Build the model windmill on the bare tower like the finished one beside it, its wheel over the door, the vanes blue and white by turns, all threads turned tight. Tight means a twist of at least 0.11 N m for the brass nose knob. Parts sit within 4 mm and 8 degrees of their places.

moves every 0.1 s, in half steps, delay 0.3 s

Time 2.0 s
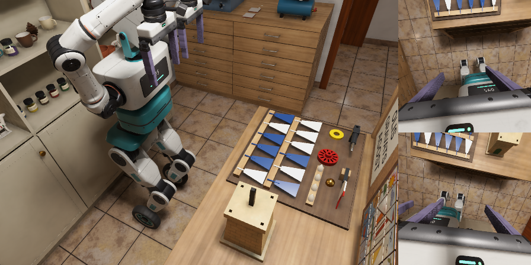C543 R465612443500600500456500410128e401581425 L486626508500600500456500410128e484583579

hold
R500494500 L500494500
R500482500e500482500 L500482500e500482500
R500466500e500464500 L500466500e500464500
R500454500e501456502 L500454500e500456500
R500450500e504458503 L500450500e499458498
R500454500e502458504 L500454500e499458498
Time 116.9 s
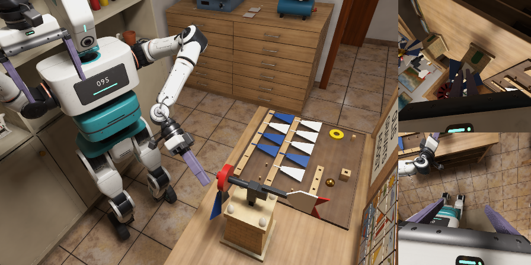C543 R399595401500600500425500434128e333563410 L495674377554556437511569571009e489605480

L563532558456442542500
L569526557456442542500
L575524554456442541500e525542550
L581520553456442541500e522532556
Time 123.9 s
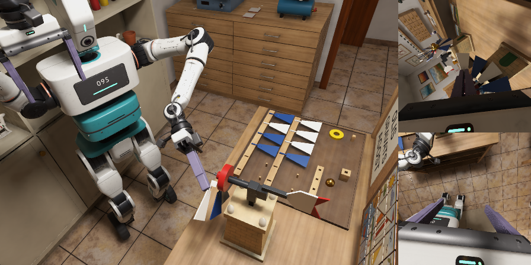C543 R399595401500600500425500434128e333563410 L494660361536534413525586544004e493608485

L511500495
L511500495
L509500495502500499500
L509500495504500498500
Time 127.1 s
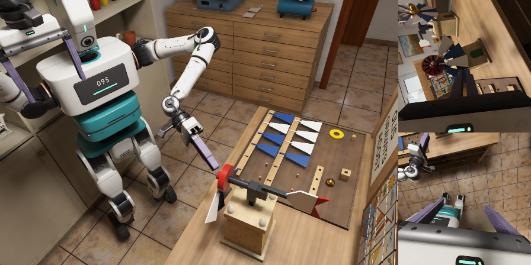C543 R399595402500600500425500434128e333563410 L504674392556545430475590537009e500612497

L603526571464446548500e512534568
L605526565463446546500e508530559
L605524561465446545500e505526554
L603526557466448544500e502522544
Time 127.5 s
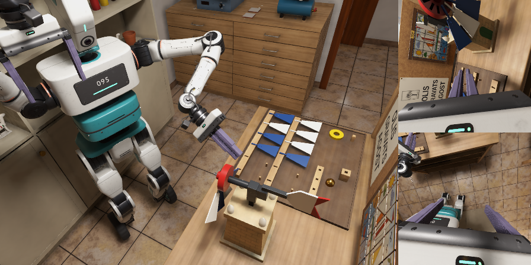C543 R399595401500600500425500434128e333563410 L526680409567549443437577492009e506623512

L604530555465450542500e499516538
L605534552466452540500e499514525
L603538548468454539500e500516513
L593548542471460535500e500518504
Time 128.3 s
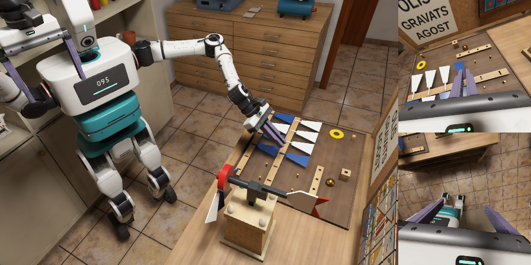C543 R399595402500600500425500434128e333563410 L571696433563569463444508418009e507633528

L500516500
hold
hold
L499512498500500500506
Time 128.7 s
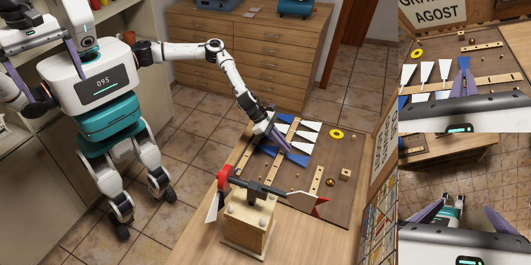C543 R399595402500600500425500434128e333563410 L576706435561571465450500413009e507638526

L499522498
L497526499
L498522501
L500512500
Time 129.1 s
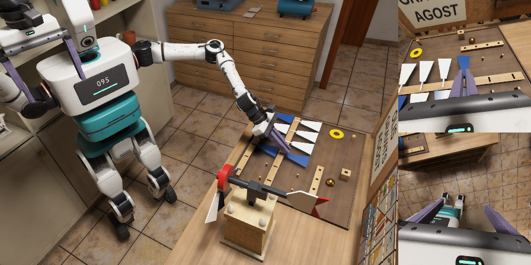C543 R399595402500600500425500434128e333563410 L576708435562570465451500413009e507638525

hold
hold
hold
hold
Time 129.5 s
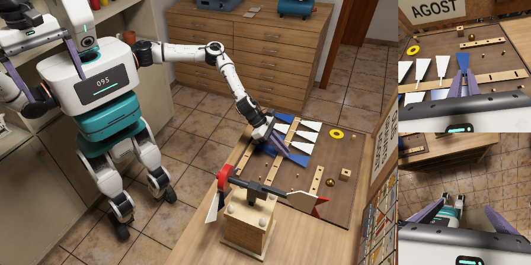C543 R399595401500600500425500434128e333563410 L576712435562570465450500413015e507640524

hold
L500500500500502500485
hold
hold
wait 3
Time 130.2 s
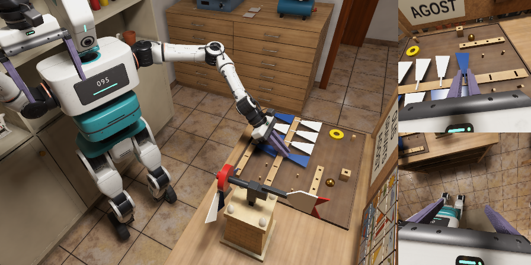C543 R399595402500600500425500434128e333563410 L576712435561570464450500414015e507640525

L500490500
L500474500
L496458500503502496500e501478511
Re500498500 L487448502504506491500e500474518
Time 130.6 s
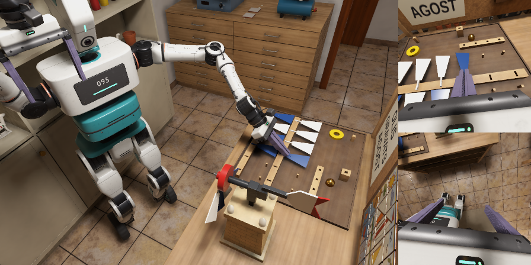C543 R399595401500600500425500434128e333563410 L576711435561570464450500414004e507640525

L469448505511518477500
L442456505519534459500
L420472498526546444500
L410482490527550439500
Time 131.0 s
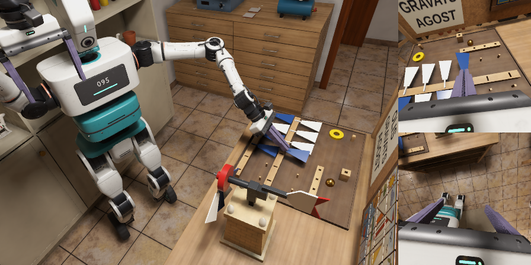C543 R399594401500600500425500434128e334563410 L574702435564568464446505416004e507637527

L401486478526552437500
L396490468526552437500e498514505
L391490457528552436500e502512490
L387486445528552436500e503514476
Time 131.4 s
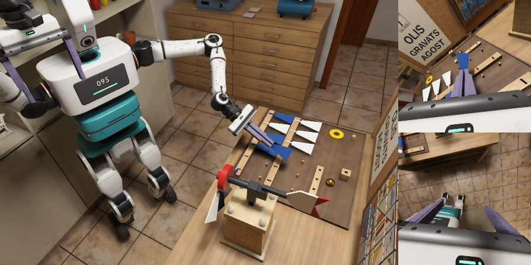C543 R399595401500600500425500434128e333563410 L556696434573547450432546443004e506637537

L386484435526550440500e505510462
L389482427524546445500e507504452
L395476421522542451500e506498441
L401470416520538456500e504486428
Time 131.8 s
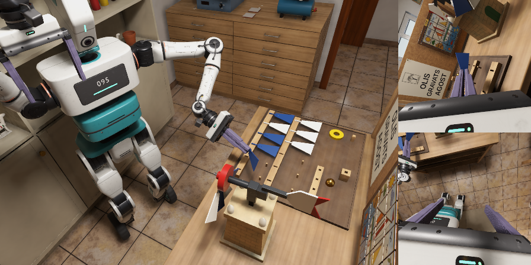C543 R399595402500600500425500434128e333563410 L531693424566525429449584482004e506640536

L410460411519532461500e500478421
L417452408514528466500e497468419
L427448405512524471500e492462419
L438442404511520477500e485456422
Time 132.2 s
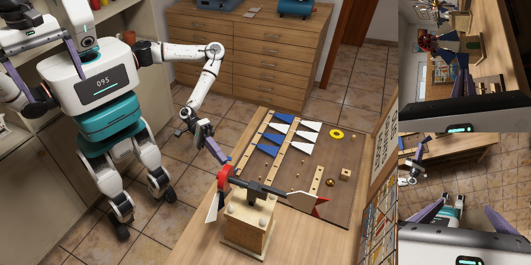C543 R399595401500600500425500434128e333563410 L508687406549516415482598508004e507640522

L449434405509516482500e480448425
L460428404507512487500e476446431
L478428408504510491500e471446438
L500430412504506494500e474454453
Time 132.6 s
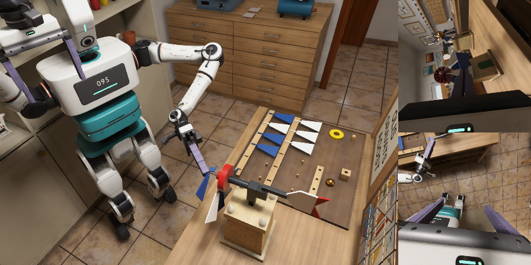C543 R399595401500600500425500434128e333563410 L492675385537515408506598518004e505632504

L521446431e479468468
L534470456499502498500e490486485
L531490477
L516498492
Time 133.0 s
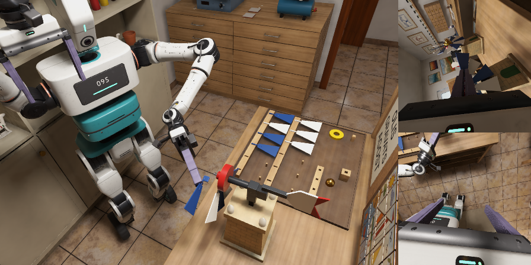C543 R399595401500600500425500434128e333563410 L489659364533516407513597521004e499620490

hold
hold
hold
L505500497499500503500
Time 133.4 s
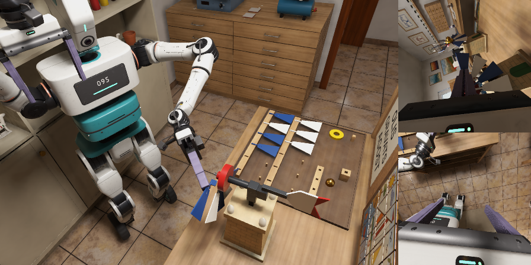C543 R399595402500600500425500434128e333563410 L494657360532515407514597520004e498618488

L509500495500500504500
L509500495500500504500
L509498495
L511500495
L511502495
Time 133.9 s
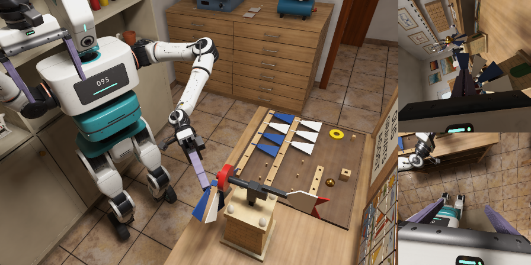C543 R399595401500600500425500434128e333563410 L495657359532515407513597520004e498619488

L509502495502500499500
L509502495505500497500
L511504495509498495500
L508508498520498490500
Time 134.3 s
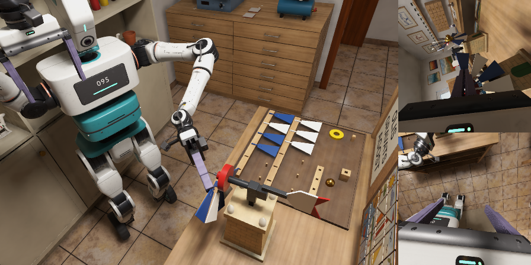C543 R399595401500600500425500434128e333563410 L497657358532516407512597520004e498619488

L505512502529500485500
L505512504529500485500
L505510504523498488500
L502506504515500495500
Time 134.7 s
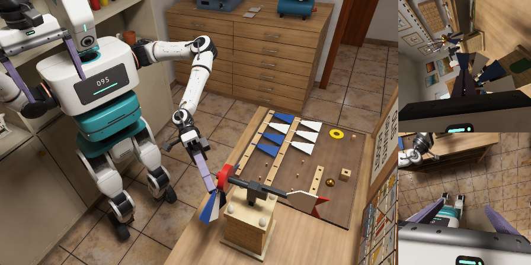C543 R399595402500600500425500434128e333563410 L499658357534522408516595529004e496614486

hold
L500500500500500500500
hold
hold
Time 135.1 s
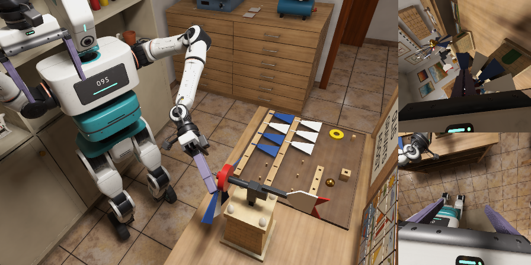C543 R399595401500600500425500434128e333563410 L500660358536535413523587544004e491604483

L500500500500500500510
L500500500500500500506
hold
hold
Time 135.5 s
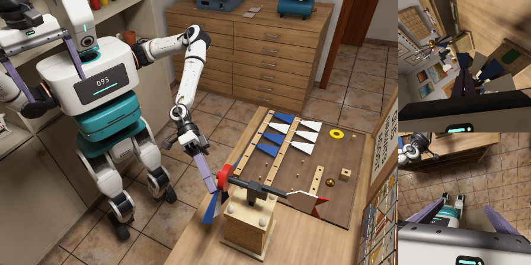C543 R399595401500600500425500434128e333563410 L500660358536535413523587544004e491604483

hold
hold
L496500502
L482500509
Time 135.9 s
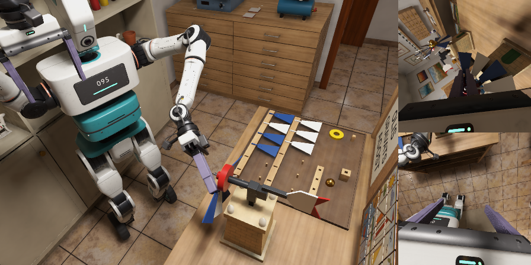C543 R399595401500600500425500434128e333563410 L500660358536535413523587544009e491604483

L470502520498498501500
L463506532497496504500
L467516550494490510500
L491528574487478522500
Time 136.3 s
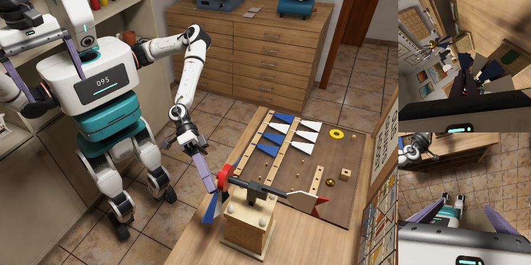C543 R399595401500600500425500434128e333563410 L498660359536535413523587544009e491604483

L519540594479468533500
L546544600475460540500e544556556
L568542598474458542500e539554563
L579538594473458543500e534550570
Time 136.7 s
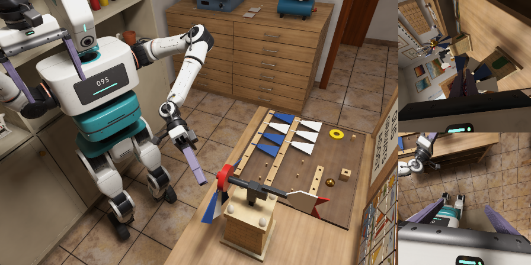C543 R399595401500600500425500434128e333563410 L492663371541533415511591541009e495607488

L586536593473456543500e528546573
L590534589474456542500e521540577
L595532584474458542500e514534576
L597530581474458542500e509530576
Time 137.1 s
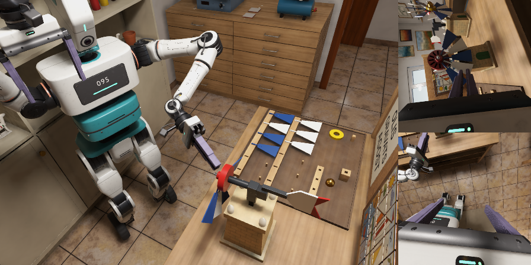C543 R399595401500600500425500434128e333563410 L506672392555532423472594520009e504619502

L599524580474458542500e503520572
L598528578474458542500e500516570
L601524574475458540500e497512560
L602524572475460540500e494508550
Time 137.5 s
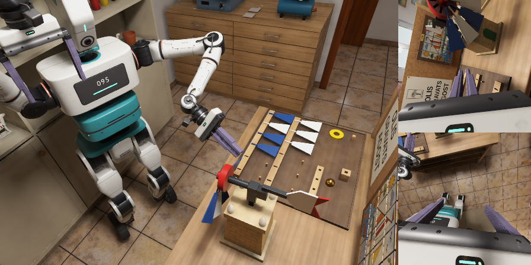C543 R399595402500600500425500434128e333563410 L527679411567539437441580487009e507627520

L601524570475460540500e493504548
L602526567475462540500e493502535
L601528565477462539500e496504522
L600532564477462539500e497506513
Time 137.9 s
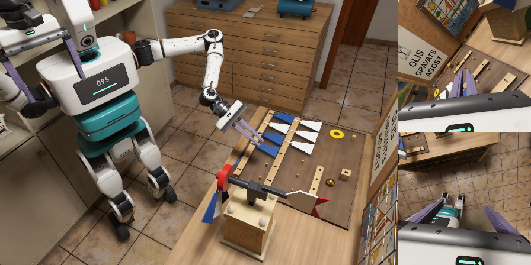C543 R399595402500600500425500434128e333563410 L549685428571550450430553452009e507630534

L595540559478464536500
L582550550480470531500
L561558536485476523500
L535556520493486513500
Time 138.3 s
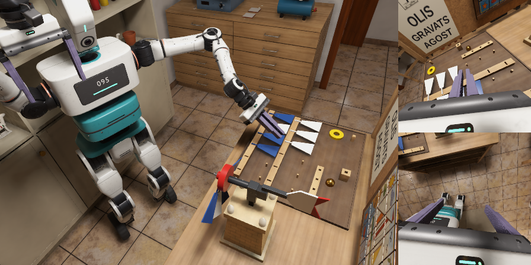C543 R399595402500600500425500434128e333563410 L572691443567563460437520425009e506631539

L513544507498496505500
L501522502
hold
hold
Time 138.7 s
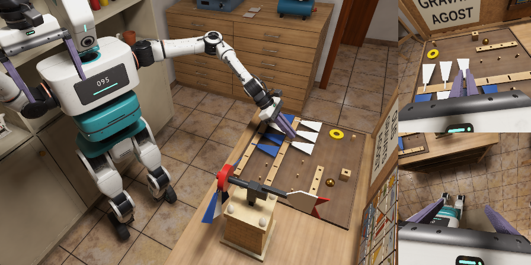C543 R399595402500600500425500434128e333563410 L586703451561570464450500413009e506634537

hold
L497512499501498497506
L497524499
L497526499
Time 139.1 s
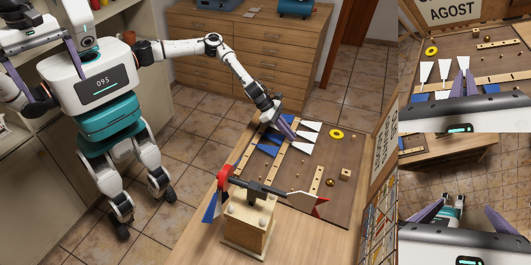C543 R399595401500600500425500434128e333563410 L586706451561571464450500413009e506635536

L500520500
L500512500
hold
hold
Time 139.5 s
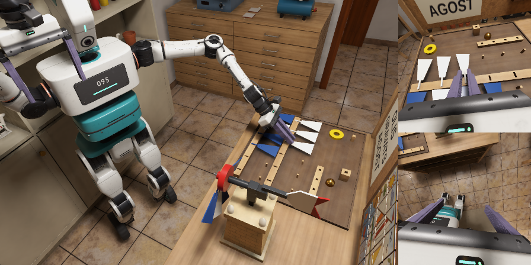C543 R399595401500600500425500434128e333563410 L585711451562570465451500413015e506637535

hold
hold
L500500500500500500485
hold
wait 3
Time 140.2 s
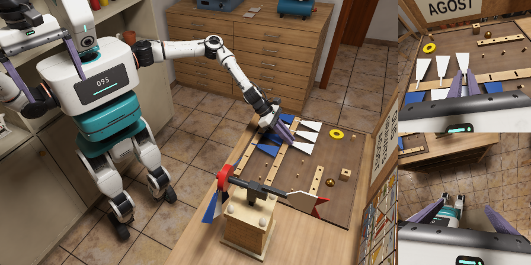C543 R399595401500600500425500434128e333563410 L585711451562570465451500413012e506638535

hold
L500492500
L500474500e500482504
L497456499501502497500
L490448498503506492500
L473446491509516478500
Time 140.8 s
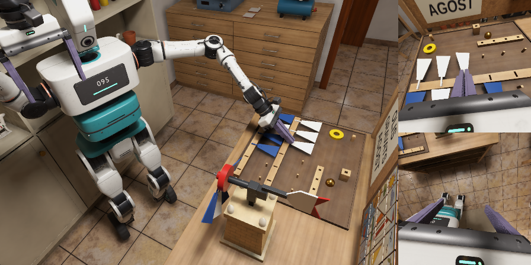C543 R399595401500600500425500434128e333563410 L585710451562570465451500413004e506637535

L448446482514530457500
L423450472517540442500
L406460465519546436500
L396470459520548434500
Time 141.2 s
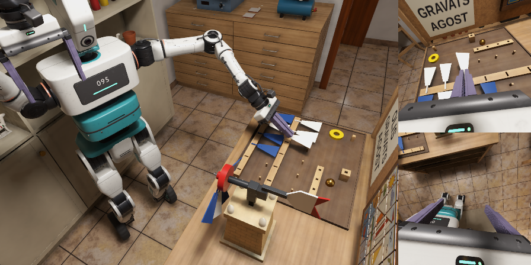C543 R399595401500600500425500434128e333563410 L581699450567563462443512418004e506634539

L386474453520548434500
L382476448518546439500e499516498
L381478446517542442500e505510484
L382478441517540444500
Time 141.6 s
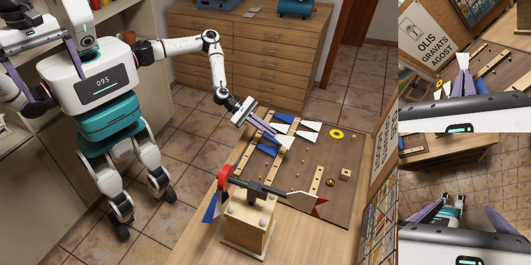C543 R399595402500600500425500434128e333563410 L559690442575535444435553445004e503637548

L385476437515536450500
L389476433513534455500
L392472429512530458500e513506446
L398470424512528462500e513498433
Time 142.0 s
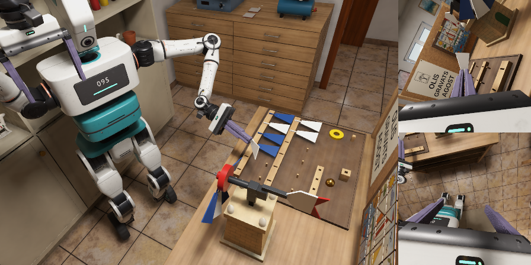C543 R399595401500600500425500434128e333563410 L533685430565512425453584473004e504640546

L405468418510526468500e510496427
L412464415510522470500e507490418
L422458408509518473500
L432456402507516478500
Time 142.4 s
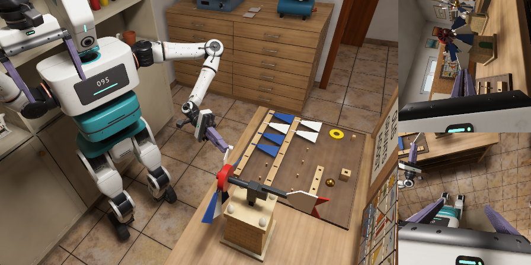C543 R399595401500600500425500434128e333563410 L509679413549502413477597490004e506642534

L442452399505514484500e493474411
L455450397504512487500e487466412
Re500500500 L471446394503508489500e481462415
L490450397503506492500e477464424
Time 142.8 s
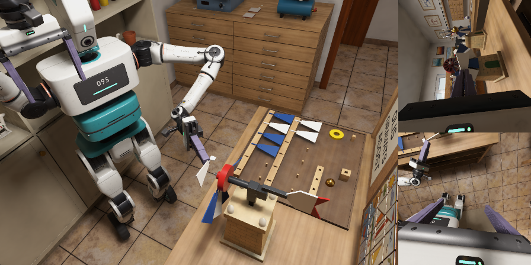C543 R399595401500600500425500434128e333563410 L493669393537499407495600497004e507639514

L509454403502504495500
L526464424
L536480452
L533494477
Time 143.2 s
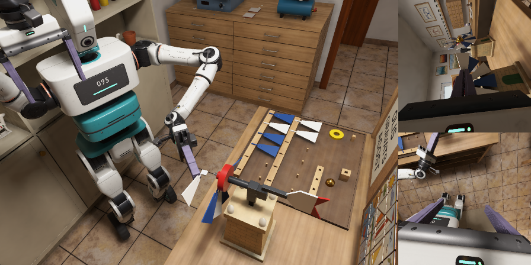C543 R399595401500600500425500434128e333563410 L488658369531499405503600499004e503632495

L519500493
hold
hold
hold
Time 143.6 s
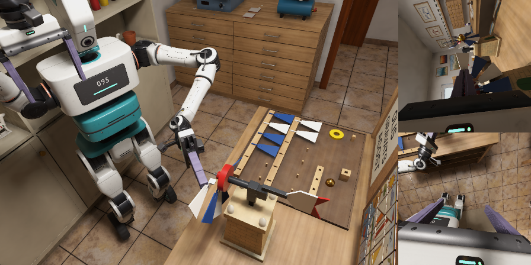C543 R399595402500600500425500434128e333563410 L494654360530499405503600500004e500630489

L502500499
L507500496501500502500
L509500495499502503500
L511498495
L511500495
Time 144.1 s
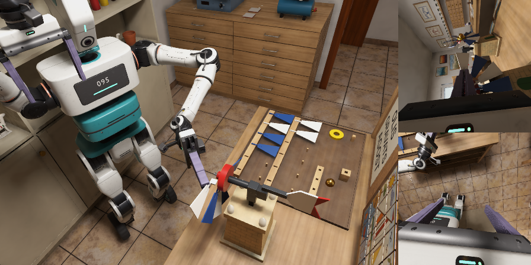C543 R399595401500600500425500434128e333563410 L494654359531499405503600500004e500630490

L509500495
L509500495502500499500
L511500495
L511502495504500498500
